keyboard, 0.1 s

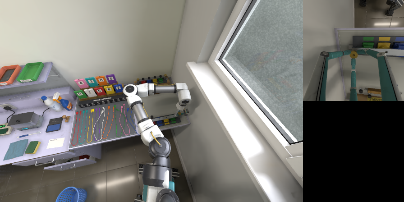R 250 909 473, 11 99 10, -95 7 32, 22, tips 0 -16 199, 16 9 199, -16 9 199. Base. Head -84 56. Camera 997, 0 83 55, 100 0 0

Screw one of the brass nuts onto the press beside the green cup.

> f3 x15
